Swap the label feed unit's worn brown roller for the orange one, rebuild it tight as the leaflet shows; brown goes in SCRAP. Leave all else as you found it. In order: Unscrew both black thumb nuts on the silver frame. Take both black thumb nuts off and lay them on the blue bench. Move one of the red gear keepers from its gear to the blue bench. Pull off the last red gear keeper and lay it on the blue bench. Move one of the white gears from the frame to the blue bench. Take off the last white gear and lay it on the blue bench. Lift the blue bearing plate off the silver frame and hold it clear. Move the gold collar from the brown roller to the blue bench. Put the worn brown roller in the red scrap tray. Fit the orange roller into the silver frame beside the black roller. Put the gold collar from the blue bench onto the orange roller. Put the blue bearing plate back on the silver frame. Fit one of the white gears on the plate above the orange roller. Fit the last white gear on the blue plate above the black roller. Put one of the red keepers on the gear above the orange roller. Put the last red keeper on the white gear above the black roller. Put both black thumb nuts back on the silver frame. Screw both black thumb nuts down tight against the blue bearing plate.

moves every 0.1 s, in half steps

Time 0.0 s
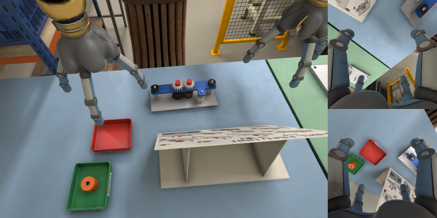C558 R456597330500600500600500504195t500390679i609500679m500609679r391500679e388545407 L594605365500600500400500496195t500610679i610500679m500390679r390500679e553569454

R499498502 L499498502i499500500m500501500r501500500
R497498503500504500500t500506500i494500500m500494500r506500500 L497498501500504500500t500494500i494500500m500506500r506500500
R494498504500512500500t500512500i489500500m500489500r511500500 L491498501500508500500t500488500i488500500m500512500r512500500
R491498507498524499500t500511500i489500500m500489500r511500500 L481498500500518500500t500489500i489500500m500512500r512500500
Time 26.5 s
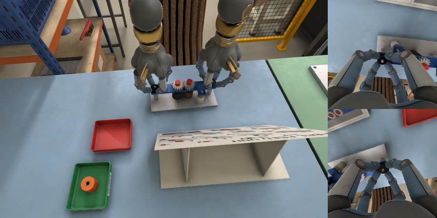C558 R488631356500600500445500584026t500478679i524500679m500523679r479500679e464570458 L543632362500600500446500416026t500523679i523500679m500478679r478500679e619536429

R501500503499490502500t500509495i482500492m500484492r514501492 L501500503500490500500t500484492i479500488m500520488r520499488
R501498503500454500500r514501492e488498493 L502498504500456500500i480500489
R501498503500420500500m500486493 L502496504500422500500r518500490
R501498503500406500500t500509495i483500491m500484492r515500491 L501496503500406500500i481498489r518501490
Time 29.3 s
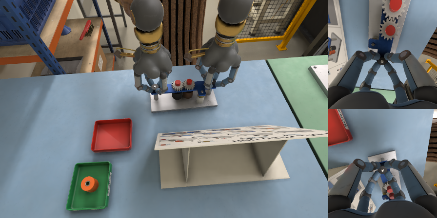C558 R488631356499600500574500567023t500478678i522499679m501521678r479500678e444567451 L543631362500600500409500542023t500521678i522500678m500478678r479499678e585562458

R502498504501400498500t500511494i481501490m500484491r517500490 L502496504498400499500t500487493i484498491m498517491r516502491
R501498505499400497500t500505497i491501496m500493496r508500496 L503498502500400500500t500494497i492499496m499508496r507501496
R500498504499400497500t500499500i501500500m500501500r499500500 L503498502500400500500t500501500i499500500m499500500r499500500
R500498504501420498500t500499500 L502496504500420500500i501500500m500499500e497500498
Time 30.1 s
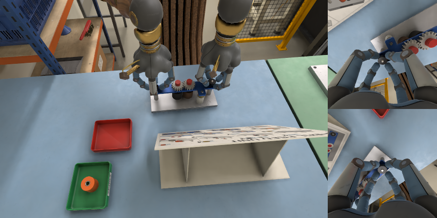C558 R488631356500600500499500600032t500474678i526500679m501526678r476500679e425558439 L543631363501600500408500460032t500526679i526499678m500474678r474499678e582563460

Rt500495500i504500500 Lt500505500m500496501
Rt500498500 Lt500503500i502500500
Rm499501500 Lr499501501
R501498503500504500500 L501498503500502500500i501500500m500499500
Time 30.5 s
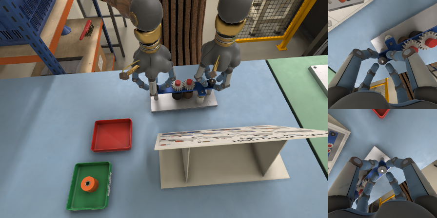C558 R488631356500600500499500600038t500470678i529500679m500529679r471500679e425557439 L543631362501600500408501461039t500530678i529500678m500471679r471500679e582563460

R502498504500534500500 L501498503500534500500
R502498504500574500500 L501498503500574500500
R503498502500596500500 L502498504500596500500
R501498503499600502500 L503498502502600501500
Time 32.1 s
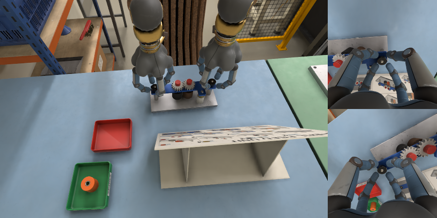C558 R488631356500600500533500405039t500471678i529500679m500529679r471500679e460570457 L543631362500600500575500566039t500530679i529500678m500471679r471500679e596558453

R501498503500596500500 L501498503500596500500
R501498503500596500500 L502498501500596500500e530482474
R501498503500596500500 L501498503500596500500
R501498503500596500500 L501498503502594501500
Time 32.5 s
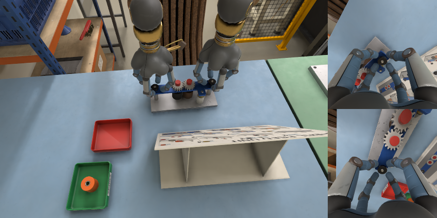C558 R488631356500600500461500408039t500471678i529500679m500529679r471500679e462570457 L543631363500600500600500499039t500530679i529500679m500471679r471500679e602555449

R501498503500596500500e494498494 L501498503502594501500
R501498503500596500500 L502498501500596500500
R499498502500596500500 L501498503500596500500
R501500503500594500500 L501496503500596500500e532470466
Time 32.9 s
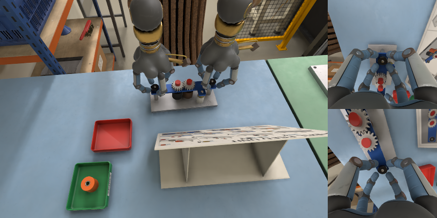C558 R488631356500600501409501458039t500471678i529500679m500529679r471500679e462570457 L543631362501600500574499432039t500530679i529500679m500471679r471500679e608551443

R501498503499596502500 L503496502502596501500
R501498503500596500500 L502498501502594501500
R501498503498596499500 L501498503502594501500
R501498503500596500500 L501498503499596502500
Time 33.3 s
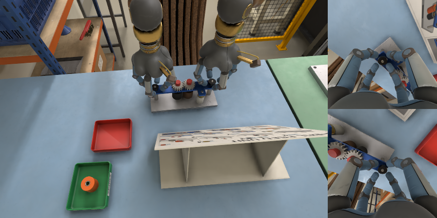C558 R488631356500600500404500529039t500471678i529500679m500529679r471500679e463570458 L543631362501600500510500400039t500530679i529500679m500471679r471500679e614544436

R501498503500594500500t500504500i494500499m500495500r505500500 L501496503499596502500t500496500i496500500m500505500r505500500
R499498502500594500500 L501498503502596501500
R501498503500586500500t500504501i494500500m500495500 L501498503502586501500t500496500i496500500m500505500r506500500
R502498501499552502500t500504500i495500500m500495500r505500500 L501498503500550500500t500496500i495500500m500505500r506500499
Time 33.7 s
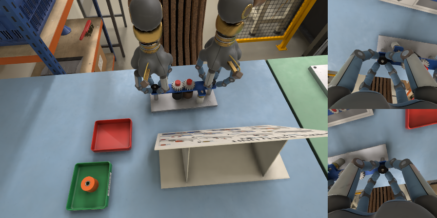C558 R488631356501600500438500579031t500474679i525499679m500525679r475500679e464570458 L543631363501600500451500413031t500526679i526500679m500475679r476500679e619537430

Rt500504500i500501500m500495500r505500500 L501498503500516500500t500496500m500505500r506500499
Rt500505500m500500499r505500500 L501498503t500496500i495500500m500505500r501500499
Rt500501500i498501499m500497499r501500499 Lt500499500i498500499m500502499r502500499
R501500503500490500500t500505497i489500495m500490495r508500495 L501498503500490500500t500494497i491500495m500509495r511500495
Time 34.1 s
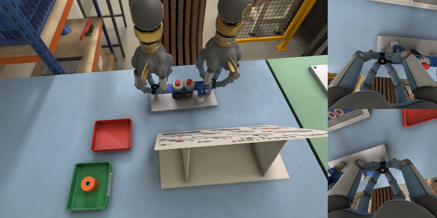C558 R488631356500600500444500583027t500478680i525500679m500524679r478500680e464570458 L543631362501600500444500417026t500524679i523500679m500478680r477500679e619536429

R501500503500456500500t500509494i482500492m500483492r514500492 L501498503499454502500t500489494i484500491m500516491r518500491
R501498503500422500500m500483492r515500493e489498491 L501498503499420502500t500490494i486500492m500514492r516500491
R501498503500406500500t500510495i483499492m501482491r516501492 L501498503500406500500t500490494i485500492m499515492r517500491
R501498503500402500500t500511495i481499490m501480490r517501491 L501496503500404500500t500489494i483500491m499517491r518500490
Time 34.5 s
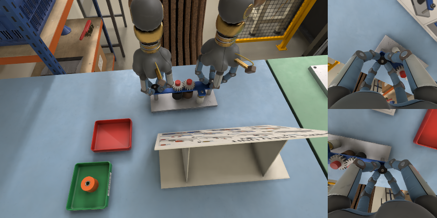C558 R488631356500600500407500538024t500478678i522499679m499522679r479499679e463570458 L543631362500600500501500400024t500523678i522500678m500479678r479500679e616542435

R501498503500404500500t500513493i479500488m501479488r520502488 L501496503500404500500t500487493i481500489m499519489r521500488e477526523
R501498503500404500500r520502489 L502496501498404499500
R501498503500404500500r520501489 L501496503499404497500
R501496503501404498500t500512493 L501496503500404500500i481499490r521501488
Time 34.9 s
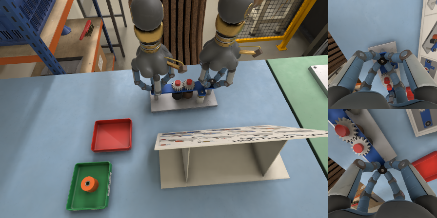C558 R488631356500600500406500466024t500479678i522499679m500522679r479500678e463570458 L543631362500600500567500426023t500522678i522500678m500479678r479500679e611548441

R502498501501404498500 L502496504500404500500
R502498501500404500500e486498489 L502496504498404499500
R501496503498404499500 L502496504499404497500
R501496503498404499500 L502496504500404500500
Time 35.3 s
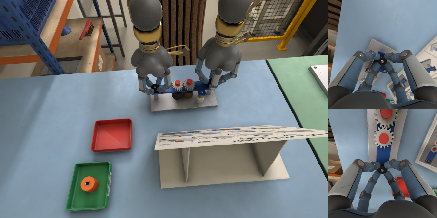C558 R488631356501600500452500412024t500478678i522499678m499522679r479499678e462570457 L543631362500600500600500490023t500522678i521499678m499479678r479500679e604554447

R503498502500404500500 L502496504500404500500
R503496502499404502500e482496487 L502496504500404500500e475510511
R503496502500404500500 L502496504501404498500
R502498504500404500500 L502496504499406497500
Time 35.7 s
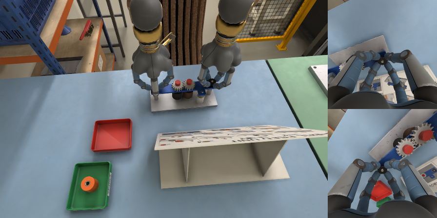C558 R488631356500600500523500403024t500478678i522499678m500522679r479499678e460570457 L543631362500600501580500559023t500522678i522499678m500479678r479500679e598557451

R502496504500404500500 L502496504498406499500
R502496504500404500500i480501489m502480489r520502489 L502496504500404500500
R503498502500404500500e478498487 L502496504500404500500
R503496502500402500500 L501496505498402499500
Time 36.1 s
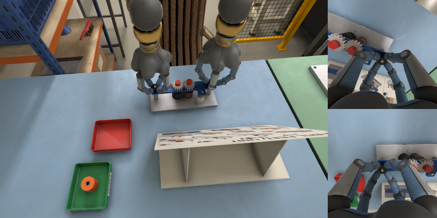C558 R488631356500600500582500443024t500478678i522499678m501521678r479500678e458570456 L543631362500600500520500598023t500522678i522499678m500479678r479500679e592560454

R502496504500400500500 L501496505498400499500
R502498504500400500500e470494487 L501496503500400500500i481501489e486500501
R502496504500400500500 L501496503500402500500
R502496504500400500500e457490482 L501496503500402500500
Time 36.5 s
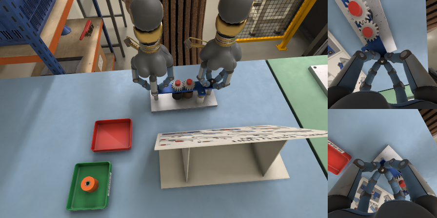C558 R488631356500600500599500516024t500478678i522498679m501521678r479500678e454569454 L543631362500600500447500585023t500522678i522500678m500479678r479500678e588561457

R502498504498400499500 L500496504500400500500
R502496504500400500500t500513493i479502489m499480490e442484472 L500496504500400500500
R502496504500400500500 L501496503498400499500
R502498504501400498500t500512494i481503490m499482491r517500491 L501496503498400499500t500489494i482500490m499518490r518501490
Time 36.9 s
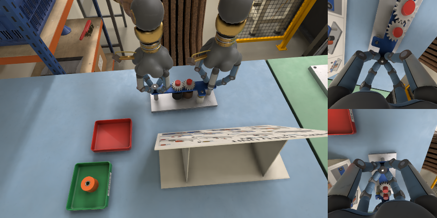C558 R488631356500600500560500580024t500478678i523498679m501521679r479500678e442566450 L543631362500600500403500525023t500522678i522500678m500479678r479500678e584562458

R501498505501400498500t500505497i491501496m500492496r508500496 L501496503500400500500t500495497i492500496m500508496r508500496
R500498504500400500500t500499500i500499500m500500499r499500500 L501496503500400500500t500499500i500499500m500499500r500499500
R501498503501420498500t500499500i501500500m501501500 L501496503498420499500t500501500i501499500r499500500
R501498503501460498500t500499500i502500500m501502500r499501500 L501498503498460499500i502499500m500498500r499500500
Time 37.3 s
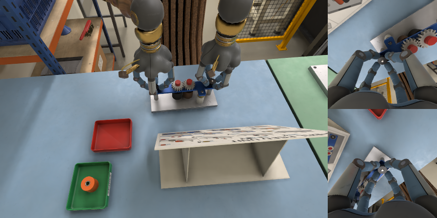C558 R488631356499600500503500600027t500476679i524498679m501523679r477500679e427559441 L543631362500600500407501464027t500524679i524500679m501478679r477500679e581562460

Rt500498499i502500499m501502499r498501499 Lt500502499m500498499r498500499
R501498503498500499500t500496499i504500499m501504499r497501499 L501498503499500502500t500503499i504500499m500496499r497500499
Rt500495500i504501500m499505500r494500500 Lt500505500i504500500m500494501r493500500
Lm499495501r495500500
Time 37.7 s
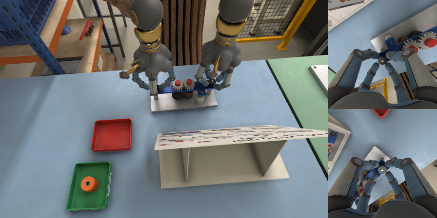C558 R488631356500600500498500600036t500471678i528499679m501527678r473500678e426558441 L543631363500600500408500460036t500528678i527500678m501473678r473500678e581563460

Rt500499501 Lt500502501
R501498503500504500500i501501500 L501498503500504500500i501500500r499500500
R502498501500536500500 L501498503500538500500e512496488
R502498501500572500500 L502498501500578500500i501500500
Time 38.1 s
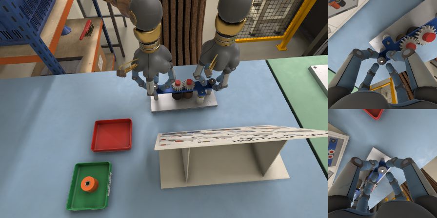C558 R488631356500600500517500599038t500471679i529500679m501529679r471500679e428560442 L543631362500600500402500479039t500529679i528500678m500471679r471500678e582563460

R502498504500590500500 L504498500500596500500
R502498504500594500500 L502498504500600500500
R501498505499594502500 L502498504500600500500
R501498505501594503500 L501498503500600500500
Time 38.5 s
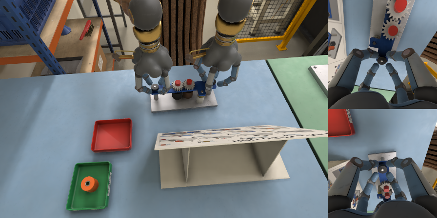C558 R488631356501600500577499564038t500471679i529500679m500529679r471500679e442566450 L543631363500600500415500552039t500529679i529500679m500471679r471500678e585562458

R501498503501594503500 L502498501500600500500
R501500503499594502500 L502498501500600500500e522492483
R501500503499592502500 L502498501500600500500
R502498504499592502500 L502498504502600501500
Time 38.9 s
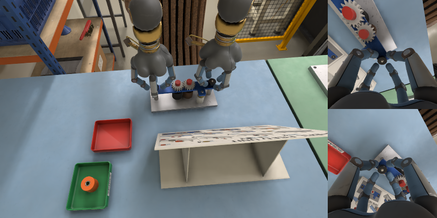C558 R488631356500600500600500498038t500471679i529500679m500529679r471500679e454569455 L543631362501600500475500597039t500529679i529500679m500471679r471500678e589561457

R502498504499592502500 L501498503502600501500
R502498504500592500500 L501498503500600500500
R501498503500592500500 L501498503500600500500
R501498503500594500500 L501498503500600500500e527486479
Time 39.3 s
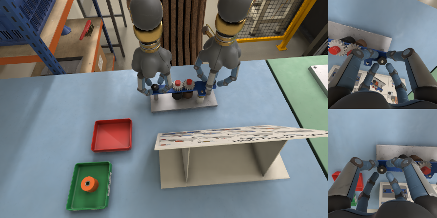C558 R488631356500600500575500433038t500471679i529500679m500529679r471500679e459570456 L543631362500600500549500587039t500529679i529500679m500471679r471500678e593560455

R501498503500594500500 L502498501500602500500
R499498502500596500500 L501498503502604501500
R501498503500598500500 L501498503502604501500
R501498503500596500500 L501498503500604500500e532482475
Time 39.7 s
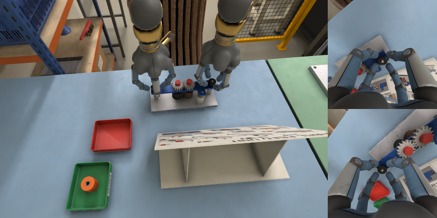C558 R488631356500600500510500401038t500471679i529500679m500529679r471500679e461570457 L543631362500600500596500526039t500529679i529500679m500471679r471500678e599557451

R501498503500596500500 L502498501500604500500
R501498503500598500500 L502498504500604500500
R501498503500598500500 L501498503500604500500
R501498503500596500500e493498491 L502498501502604501500
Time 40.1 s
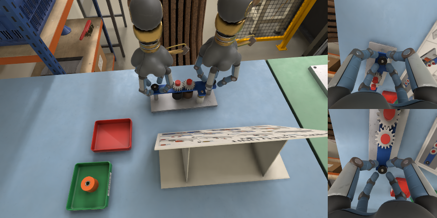C558 R488631356500600500441501420038t500471679i529500679m500529679r471500679e462570457 L543631362501600500586499449039t500529679i529500679m500471679r471500678e606553446

R501498503500596500500 L501498503502604501500e534466462
R499500502500598500500 L501498503500604500500
R502500504500596500500 L501498503500604500500
R501498503499594502500 L501496503502602501500
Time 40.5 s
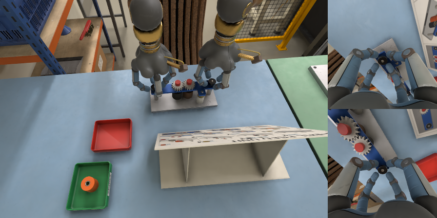C558 R488631356500600501402500480038t500471679i529500679m500529679r471500679e463570457 L543631362501600500524499403039t500529679i529500679m500471679r471500678e613546438

R501498503499594502500t500502500i499500500m500498500r501500500 L502496501502600501500t500498500i499500500m500501500r501500500
R501498503500592500500t500505500i495500500m500495500r505500500 L502498501502600501500t500495500i496500500m500505500r504500500
R501498503498592499500 L501498503501600503500t500495500
R501498503498572499500t500505500i495500500m500495500r505500500 L501498503501576503500t500495500i496500500m500505500r504500500
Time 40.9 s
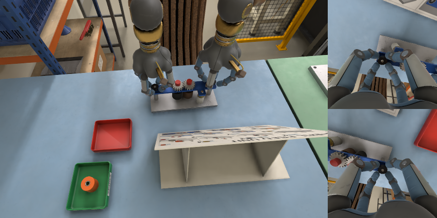C558 R488631356500600500412500547030t500476679i525500679m500525679r475500679e464570458 L543631362500600500452500412030t500525679i526500679m500475679r474500678e618538431

R501498503500534500500t500505500i495500500m500495500r505500500 L502498504500536500500t500495500i495500500m500505500r504500500
Rt500505500i499500500m499500500r505500500 Lt500499500m500505500r504500500
Rt500500499r505500500 Li495500500m500505500r505500500
Rt500503498i495500498m500494497r504500498 Lt500497498i499500499m500502498r501500499
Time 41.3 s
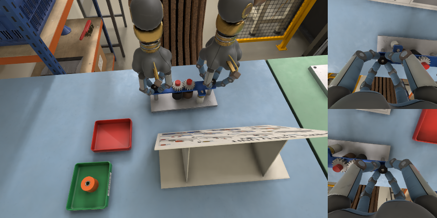C558 R488631356500600500416500554028t500478679i525500679m500525680r478500680e464570458 L543631362501600500445500417027t500525680i523500680m500478680r477500680e619536430

R499498502500478500500t500509495i486500493m500485493r511500494 L501498503500476500500t500490496i491500495m500509495r508500495
R499498502500440500500t500512495i482500492m500482492r514500492 L499498502500432500500t500485493i484500491m500516490r516500491
R501498503500412500500t500512494i483500491m501483491r515500491 L499498502499402502500t500483492i480500489m500521489r520500489
R501498503498404499500t500512493i482500490m502481490r517500490e489498491 L501498503499394502500m500521488e477534531
